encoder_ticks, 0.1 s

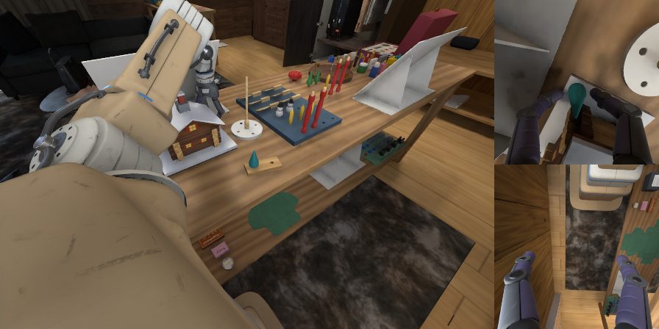R joints 144 19 -108 99 -83 45 76, 366 -177 211, 0 0 -100, 0 100 0, 126, tips 0 -74 146, 0 74 147. L joints 120 40 118 48 65 45 -66, 342 684 38, -2 2 -100, 47 -88 -3, 41, tips 0 29 146, 0 -29 147. Torso joints 347. Base. Head 55 45. Camera 87 69 444, 40 58 -71, 82 -57 0
3681,2262,825,3177,1100,2561,2910,126,0,-74,146,0,74,147,3419,2505,3395,2599,2786,2560,1297,41,0,29,146,0,-29,147,347,0,0,2048,2674,2561

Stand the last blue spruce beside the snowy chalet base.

3681,2263,825,3177,1100,2561,2911,126,0,-74,146,0,74,147,3433,2524,3423,2561,2779,2607,1308,42,0,30,146,0,-29,146,347,0,0,2048,2674,2561
